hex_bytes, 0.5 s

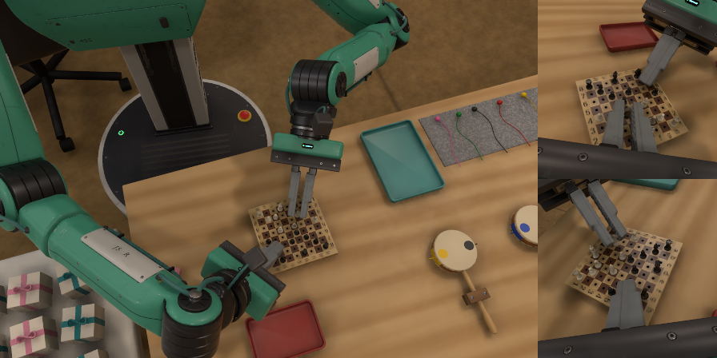R 3 666 197, 49 61 63, 79 -1 -61, 0. L 42 652 263, -15 54 -83, -98 0 18, 9. Camera 1472, -1 90 44, 100 1 0

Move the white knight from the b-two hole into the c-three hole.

8028018038018007FFFFF7AD7D480C8018007FFEFB
